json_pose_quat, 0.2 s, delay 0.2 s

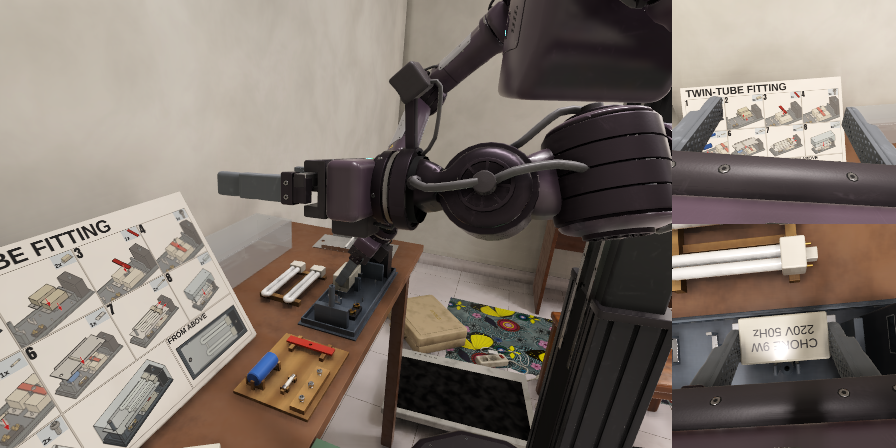R 395 -62 46, 50 -7 -86, -14 -99 0, 76. L 380 355 360, 98 -21 -7, -21 -97 -14, 110. Base. Camera 214 703 454, 25 -90 -35, -96 -28 2
{"right": {"position": [0.395, -0.062, 0.046], "rotation": [0.017, 0.963, -0.068, 0.261], "gripper": 0.076}, "left": {"position": [0.380, 0.355, 0.360], "rotation": [0.024, 0.721, -0.127, 0.681], "gripper": 0.110}, "base": [0.000, 0.000, 0.000]}

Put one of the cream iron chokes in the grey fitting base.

{"right": {"position": [0.395, -0.062, 0.033], "rotation": [0.017, 0.963, -0.067, 0.262], "gripper": 0.066}}
